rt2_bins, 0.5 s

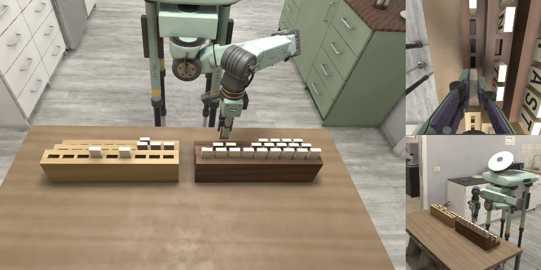R 544 120 116, 0 -1 -100, 100 0 0, 11. Base. Camera 1135 -19 742, -67 8 -74, 4 100 7

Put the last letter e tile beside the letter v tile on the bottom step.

0 127 198 108 128 128 128 254 128 128 128
